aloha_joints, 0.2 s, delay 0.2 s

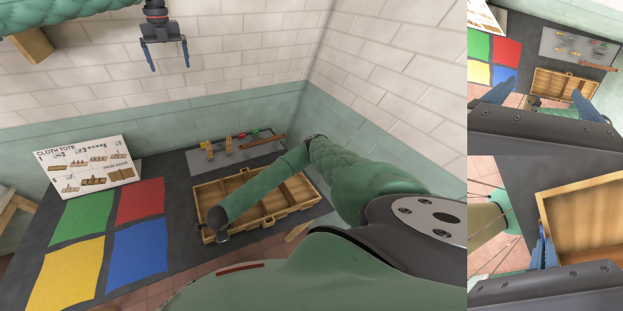R joints 56 35 -110 132 42 -82 16, 352 -47 81, 0 0 -100, 100 -2 0, 4. L joints 107 23 -90 90 -75 97 -112, 796 -27 658, 0 0 -100, 0 -100 0, 110. Torso joints 926. Base. Head -20 48. Camera 140 -28 863, 62 -23 -75, -34 -94 0
[1.869, 0.400, -1.571, 1.566, -1.303, 1.684, -1.960, 1.00, 0.984, 0.614, -1.928, 2.299, 0.735, -1.434, 0.286, 0.03, 0.926, 0.000, 0.000, 0.000, -0.350, 0.837]

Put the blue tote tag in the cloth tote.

[1.869, 0.399, -1.571, 1.565, -1.303, 1.684, -1.960, 1.00, 0.980, 0.616, -1.930, 2.293, 0.730, -1.428, 0.281, 0.00, 0.926, 0.000, 0.000, 0.000, -0.351, 0.837]
